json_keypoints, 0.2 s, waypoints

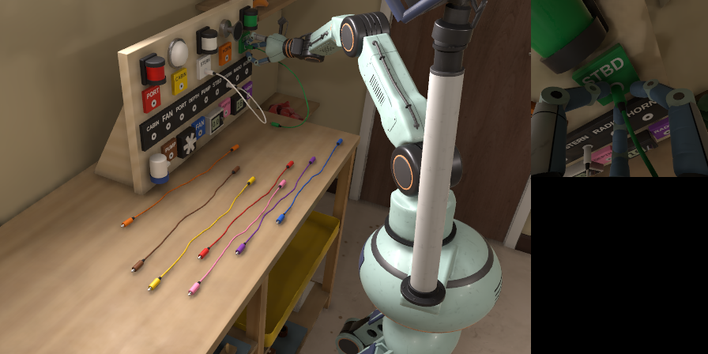R 669 -477 263, 97 -12 -22, -25 -48 -84, 27, tips 0 -21 144, 18 12 145, -18 11 145. Base. Camera -104 1043 877, 34 -76 -56, -90 -44 4
{"arm": {"points": [552.8, -462.2, 289.1, 674.9, -465.3, 282.6, 663.3, -487.9, 243.4], "thumb": [0.0, -20.9, 143.7], "index": [18.4, 12.3, 145.1], "middle": [-17.8, 11.3, 144.5]}, "base": [0.0, 0.0, 0.000]}

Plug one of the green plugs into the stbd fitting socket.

{"arm": {"points": [553.8, -461.8, 289.8, 677.4, -461.7, 288.9, 662.7, -490.6, 238.8], "thumb": [0.0, -30.9, 147.7], "index": [23.8, 14.0, 145.6], "middle": [-22.8, 13.1, 146.3]}, "base": [0.1, 0.0, 0.000]}
